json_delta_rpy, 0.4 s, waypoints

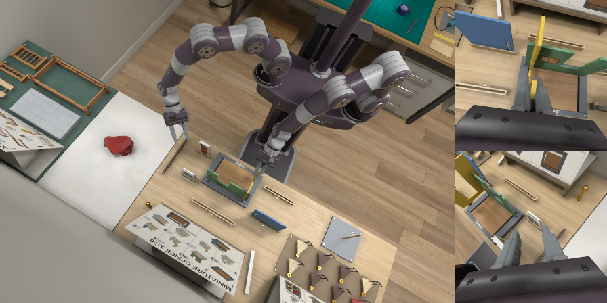R 407 -428 216, 51 48 -71, 69 -72 1, 40. L 399 -66 165, 63 -7 -78, -10 -99 0, 10. Base. Camera 830 -140 1329, -38 -7 -92, -39 91 9

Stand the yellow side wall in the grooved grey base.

{"right": {"position": {"x": 0.2, "y": -0.1, "z": 0.6}}, "left": {"position": {"x": -1.0, "y": 1.1, "z": -30.0}, "rotation": {"roll": -0.1, "pitch": 0.1, "yaw": -0.2}, "grip": 0.00}}
